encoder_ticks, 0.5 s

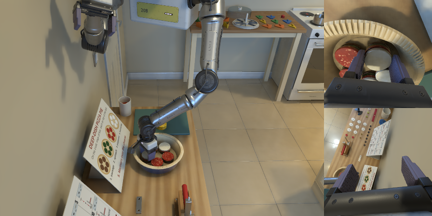R joints 64 -11 -21 95 16 -110 -18, 609 22 727, 64 31 -70, 69 -63 35, 94. L joints 35 15 -81 61 44 -60 24, 429 96 50, 0 0 -100, -50 -87 0, 54. Torso joints 747. Base. Camera 1296 525 1044, -74 -30 -60, -39 92 1
2771,1921,1803,3125,2228,793,1845,94,2442,2224,1127,2743,2543,1362,2322,54,747,0,0,2048

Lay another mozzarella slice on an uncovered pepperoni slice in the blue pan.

2770,1921,1804,3125,2228,793,1845,94,2441,2223,1127,2741,2543,1363,2321,69,748,0,0,2048
